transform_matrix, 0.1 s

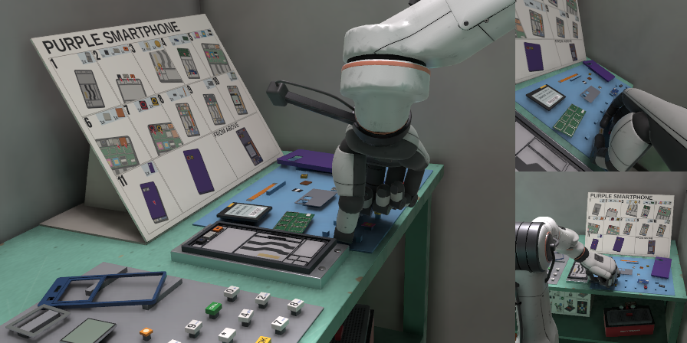R 556 -79 760, 18 1 -98, 15 -99 2, 6, tips 25 47 154, 25 87 157, 9 62 106, -14 57 94, -30 55 84. Base. Camera 281 654 1098, 47 -83 -30, -88 -47 -5
matrix: 0.971 0.151 0.184 0.556 0.152 -0.988 0.009 -0.079 0.184 0.019 -0.983 0.760; gripper: 0.006; thumb: 0.025 0.047 0.154; index: 0.025 0.087 0.157; middle: 0.009 0.062 0.106; ring: -0.014 0.057 0.094; little: -0.030 0.055 0.084
base: 0.000 0.000 0.000

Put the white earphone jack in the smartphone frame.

matrix: 0.972 0.150 0.183 0.556 0.151 -0.988 0.008 -0.080 0.183 0.020 -0.983 0.761; gripper: 0.003; thumb: 0.024 0.050 0.155; index: 0.025 0.083 0.157; middle: 0.008 0.062 0.105; little: -0.030 0.056 0.084
